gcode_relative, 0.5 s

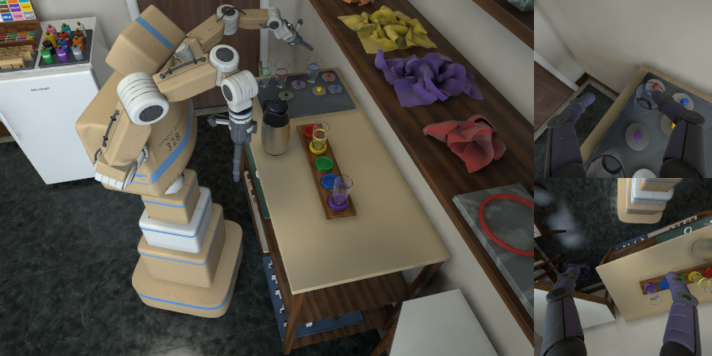R 367 -179 433, 0 0 -100, 0 100 0, 126, tips 0 -74 146, 0 74 147. L 435 824 200, 38 65 -66, 87 -50 0, 84, tips 0 50 146, 0 -50 147. Base. Camera 551 -872 1205, -10 63 -77, 98 18 2

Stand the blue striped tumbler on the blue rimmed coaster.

T1 G91 G1 X0.8 Y-0.5 Z-0.2
T2 G91 G1 X0.8 Y-0.7 Z0.4
M100 (base) -21.4 52.6 -6.6
